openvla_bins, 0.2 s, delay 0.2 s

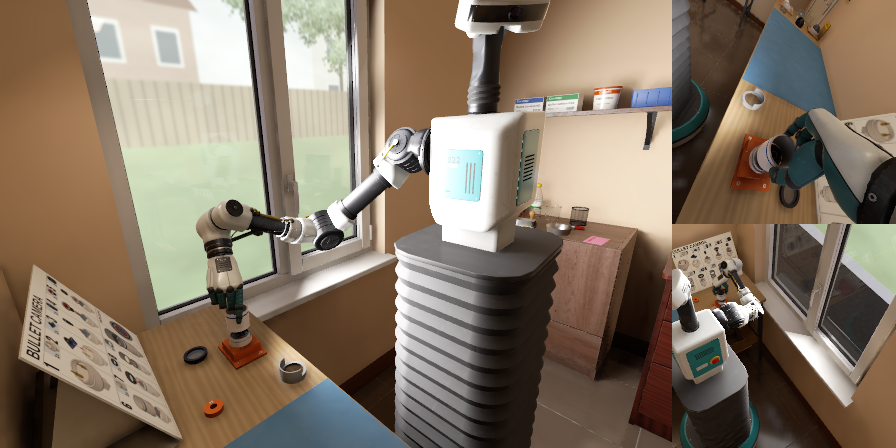R -239 211 770, 4 96 28, 42 24 -88, 32, tips 14 15 124, 15 78 126, 6 45 63, -10 43 56, -22 42 50. Base. Camera 520, -5 -96 -28

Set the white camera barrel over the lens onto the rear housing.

128 131 129 128 128 128 45 128 128 128 128 128 128 128 128 128 128 128 128 128 128 128 128 128 128
